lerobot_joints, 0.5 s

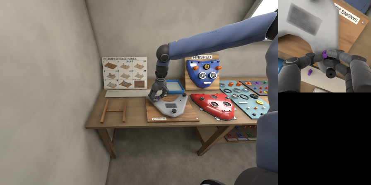R joints 120 43 -125 119 -68 12 57, 669 -252 66, 0 0 -100, -26 97 0, 2, tips 0 -14 159, 15 14 161, -15 7 159. Torso joints 621. Base. Camera 141 -21 598, 76 -13 -64, -17 -99 0
{"j1.pos": 120.0, "j2.pos": 42.8, "j3.pos": -125.0, "j4.pos": 119.0, "j5.pos": -68.0, "j6.pos": 12.2, "j7.pos": 57.0, "grip.pos": 1, "thumb_x.pos": 0.0, "thumb_y.pos": -13.8, "thumb_z.pos": 159.3, "index_x.pos": 15.2, "index_y.pos": 14.1, "index_z.pos": 161.3, "middle_x.pos": -15.2, "middle_y.pos": 7.0, "middle_z.pos": 158.7, "t1.pos": 621.5, "forward.pos": 0.0, "left.pos": 0.0, "turn_left.pos": 0.0}

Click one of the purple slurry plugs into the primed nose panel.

{"j1.pos": 120.8, "j2.pos": 42.6, "j3.pos": -125.5, "j4.pos": 119.0, "j5.pos": -67.8, "j6.pos": 12.8, "j7.pos": 57.0, "grip.pos": 14, "thumb_x.pos": 0.0, "thumb_y.pos": -22.9, "thumb_z.pos": 158.4, "index_x.pos": 15.2, "index_y.pos": 20.8, "index_z.pos": 160.2, "middle_x.pos": -15.2, "middle_y.pos": 19.5, "middle_z.pos": 159.7, "t1.pos": 621.2, "forward.pos": 0.0, "left.pos": 0.0, "turn_left.pos": 0.0}
